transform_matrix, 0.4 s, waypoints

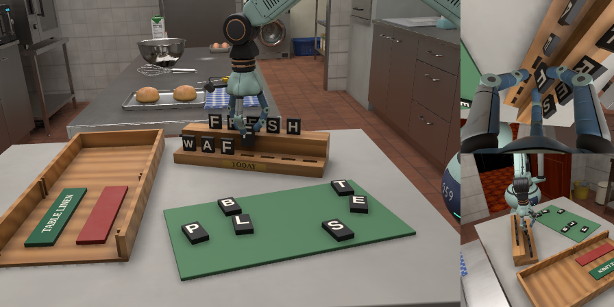R 530 -258 111, -1 0 -100, -37 -93 0, 36, tips 0 -24 145, 24 12 146, -24 12 146. Base. Camera 596 841 481, -2 -93 -37, -100 4 -4
matrix: 0.929 -0.371 -0.010 0.530 -0.371 -0.929 0.000 -0.258 -0.010 0.004 -1.000 0.111; gripper: 0.036; thumb: 0.000 -0.024 0.145; index: 0.024 0.012 0.146; middle: -0.024 0.012 0.146
base: 0.000 0.000 0.000

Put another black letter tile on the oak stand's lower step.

matrix: 0.934 -0.341 0.102 0.530 -0.344 -0.939 0.005 -0.249 0.094 -0.040 -0.995 0.095; gripper: 0.022; index: 0.019 0.011 0.145; middle: -0.019 0.011 0.145
